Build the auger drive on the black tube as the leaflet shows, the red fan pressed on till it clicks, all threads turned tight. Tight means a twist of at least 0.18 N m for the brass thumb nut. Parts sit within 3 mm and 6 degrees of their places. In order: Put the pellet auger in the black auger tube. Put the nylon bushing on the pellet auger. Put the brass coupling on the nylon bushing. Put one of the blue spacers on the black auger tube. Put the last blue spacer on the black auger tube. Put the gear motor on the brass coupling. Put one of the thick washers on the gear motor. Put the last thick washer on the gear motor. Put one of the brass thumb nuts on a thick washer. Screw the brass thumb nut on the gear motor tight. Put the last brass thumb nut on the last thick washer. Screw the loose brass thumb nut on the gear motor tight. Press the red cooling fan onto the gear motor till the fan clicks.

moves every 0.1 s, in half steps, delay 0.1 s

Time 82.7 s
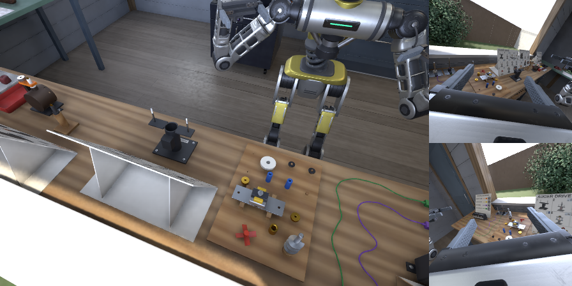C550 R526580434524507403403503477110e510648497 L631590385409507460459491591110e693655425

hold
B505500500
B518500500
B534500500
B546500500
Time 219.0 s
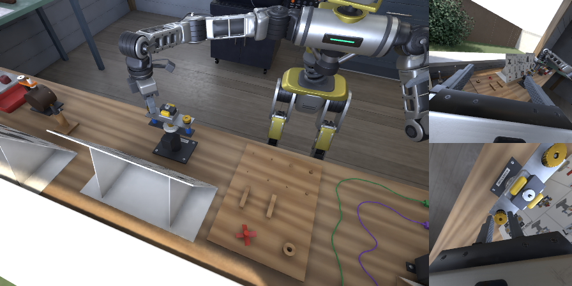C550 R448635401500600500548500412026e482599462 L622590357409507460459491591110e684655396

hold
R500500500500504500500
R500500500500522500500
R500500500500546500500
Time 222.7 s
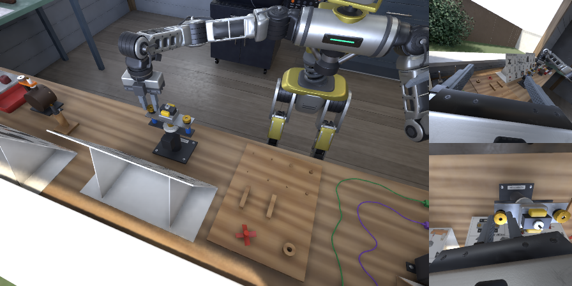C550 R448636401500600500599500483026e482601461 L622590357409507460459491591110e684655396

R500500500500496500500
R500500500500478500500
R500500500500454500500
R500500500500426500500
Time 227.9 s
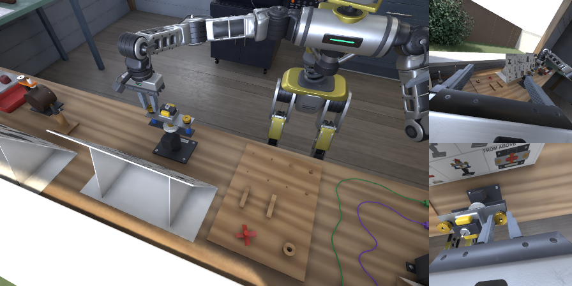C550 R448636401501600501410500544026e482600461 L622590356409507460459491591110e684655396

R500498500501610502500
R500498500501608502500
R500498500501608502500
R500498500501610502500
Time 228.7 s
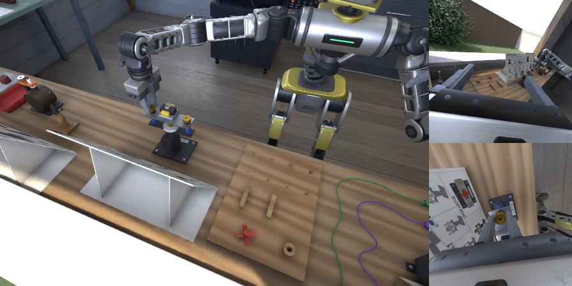C550 R448636401501600500552499585026e482600461 L622590357409507460459491591110e684655396

R500498500500608500500
R500498500500608500500
R500498500500604500500
R500498500501586502500
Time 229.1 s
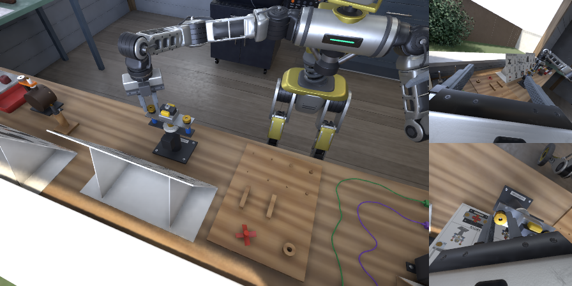C550 R448636401501600500598499520026e483601461 L622590357409507460459491591110e684655396

R500498500501560502500
R500498500498532501500
hold
hold
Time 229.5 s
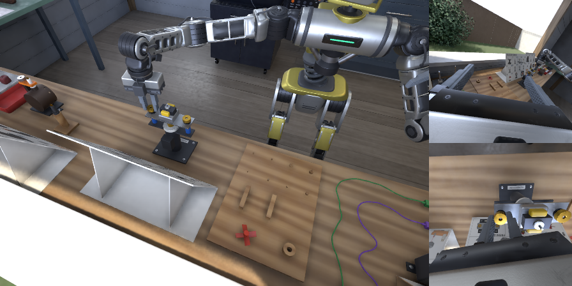C550 R448636401500600500598500481026e483602461 L622590356409507460459491591110e684655396

hold
hold
R500496500
hold
hold
R500496500500500500510
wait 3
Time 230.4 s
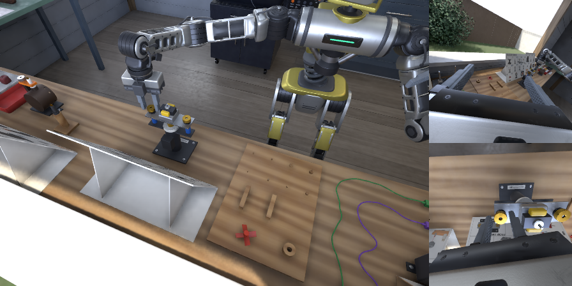C550 R448635401500600500598500481036e482602461 L622590357409507460459491591110e684655396

R500500500500488500500
R502500499500466500500
R500500500500440500500
R500500500500414500500
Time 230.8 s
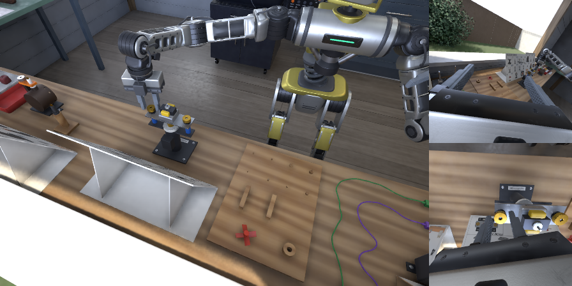C550 R448635401500600500600500493036e482601461 L622590357409507460459491591110e684655396

R500500500500398500500
R500500500500392500500
R500500500500390500500
R500500500500390500500
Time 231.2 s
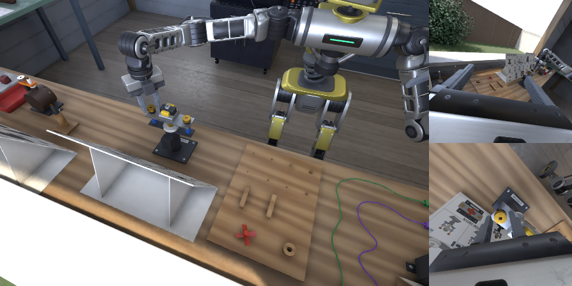C550 R448635401500600500579500562036e482601461 L622590357409507460459491591110e684655396

R500500500500392500500
R500500500500392500500
R500500500500392500500
R500500500500392500500
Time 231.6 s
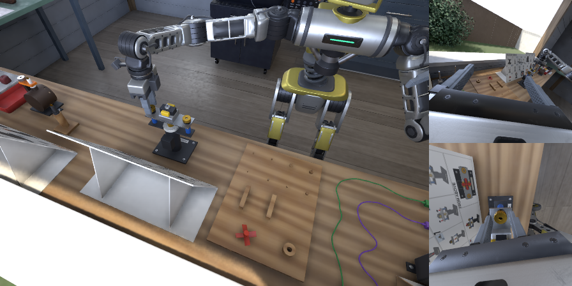C550 R448635401500600500507500600036e482601461 L622590357409507460459491591110e684655396

R500500500500390500500
R500500500500390500500
R500500500500392500500
R500500500500392500500
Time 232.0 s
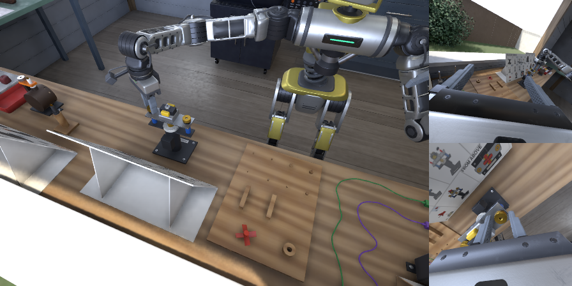C550 R448635401500600500431500572036e482600461 L622590357409507460459491591110e684655396

R500500500500392500500
R500500500500392500500
R500500500499392498500
R500500500499392498500
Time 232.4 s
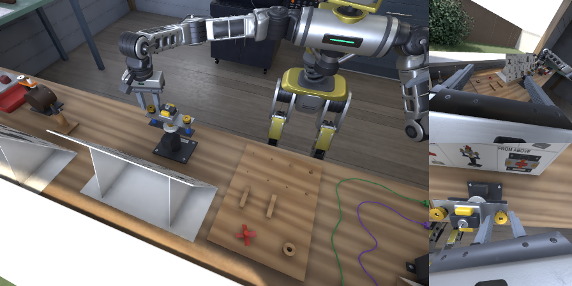C550 R448635401500600501400500498036e482600462 L622590357409507460459491591110e684655396

R498500501500392500500
R500500500500390500500e498492501
R500500500500390500500
R500500500500392500500
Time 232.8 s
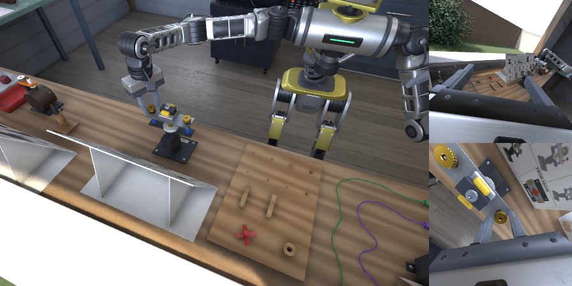C550 R448635401500600500434500425036e482599462 L622590356409507460459491591110e684655396

R500500500500392500500
R500500500500392500500
R500500500500404500500
R500500500502426499500
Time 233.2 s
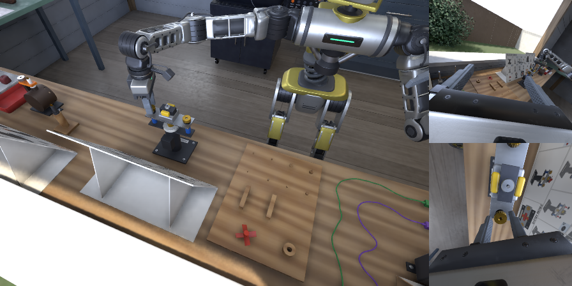C550 R448635401500600500510500401036e482599462 L622590356409507460459491591110e684655397

R500500500502454499500
R500500500500482500500
R500500500500496500500
hold
